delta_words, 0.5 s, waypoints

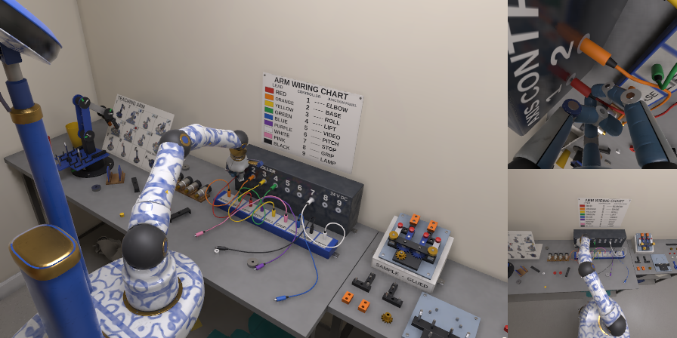R -61 926 1429, -4 90 43, -63 31 -71, 15, tips 0 28 102, 8 2 144, -9 2 144. Base. Camera 1841, 0 53 85, 100 -1 0

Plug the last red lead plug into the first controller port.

R right 6 down 2 away 8 tipaway 1 tipright 1 open 2t500500499i481495488m518494488 B500500500
